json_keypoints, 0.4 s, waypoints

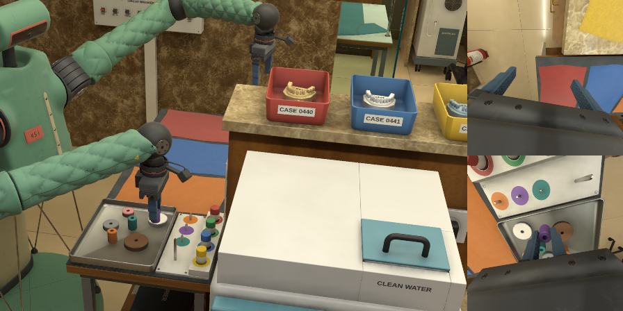R 700 -258 83, 0 0 -100, 24 -97 0, 22. L 699 502 184, 0 0 -100, 0 -100 0, 110. Base. Camera 1360 -1414 998, -32 81 -49, 92 39 4
{"right": {"points": [700.4, -258.2, 203.3, 694.9, -238.0, 83.3, 704.8, -278.4, 83.3]}, "left": {"points": [699.5, 501.7, 303.5, 699.3, 436.8, 183.5, 699.3, 566.8, 183.6]}, "base": [0.0, 0.0, 0.000]}

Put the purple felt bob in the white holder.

{"right": {"points": [747.4, -208.7, 194.3, 742.9, -189.3, 74.4, 752.1, -227.4, 74.3]}, "left": {"points": [699.6, 501.9, 303.2, 699.4, 437.0, 183.1, 699.5, 567.0, 183.2]}, "base": [0.0, -0.1, 0.000]}
